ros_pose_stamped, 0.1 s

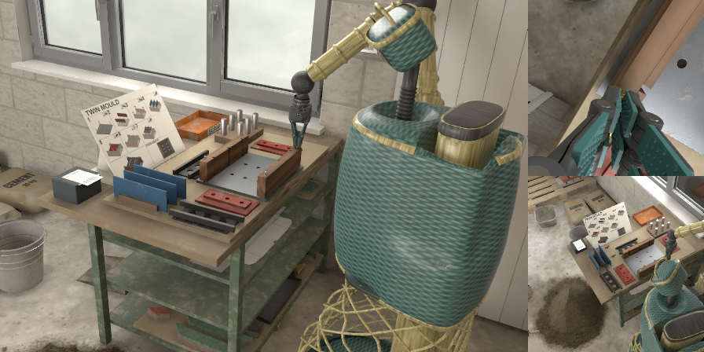R 568 -288 881, 0 0 -100, 89 45 0, 4. Base. Camera -481 1338 1654, 54 -72 -43, -79 -61 5
pose: {position: {x: 0.5676, y: -0.2882, z: 0.8811}, orientation: {x: -0.526, y: -0.851, z: -0.001, w: 0.003}}
gripper: {position: 0.0041}
base: {forward: 0.0000, left: 0.0000, turn_left: 0.000}

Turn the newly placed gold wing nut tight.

pose: {position: {x: 0.5676, y: -0.2885, z: 0.8818}, orientation: {x: -0.550, y: -0.835, z: -0.001, w: 0.003}}
gripper: {position: 0.0000}
base: {forward: -0.0001, left: 0.0000, turn_left: 0.000}
